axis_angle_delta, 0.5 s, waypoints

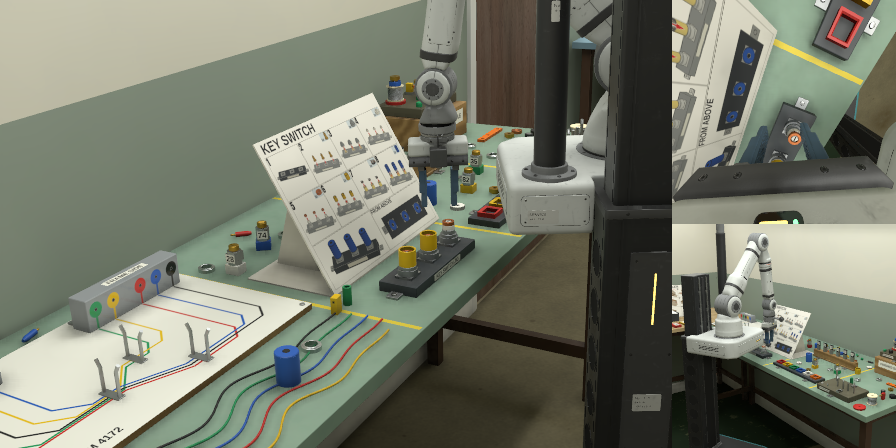R 122 330 99, 0 -1 -100, 0 -100 1, 45. Base. Camera -1545 358 683, 93 10 -35, 8 -99 -6

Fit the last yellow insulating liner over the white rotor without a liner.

position: 17.4 -5.0 -0.3; rotation: 0.00 -0.01 -1.00 26.0; gripper: 4.5
base: 0.0 0.0 0.0
